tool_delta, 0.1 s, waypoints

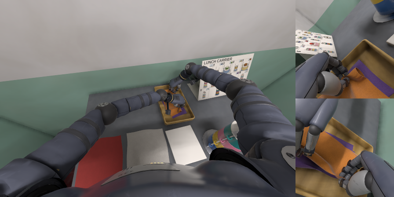R 220 619 513, 20 98 2, -98 20 -8, 0, tips 16 41 123, 20 55 125, 4 55 125, -12 49 122, -28 51 109. L 226 618 371, 24 96 14, -96 25 -8, 0, tips 15 -46 122, 21 -58 125, 4 -57 124, -12 -55 122, -28 -57 109. Base. Head -9 54. Camera 657, 0 81 58, 100 0 0

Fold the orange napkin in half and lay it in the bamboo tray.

R501506483t500511496i500492497m500496498r500501500l500500500 L498505478t502492496i500507497m500500500r500500500l500500500 B500500500 E500499
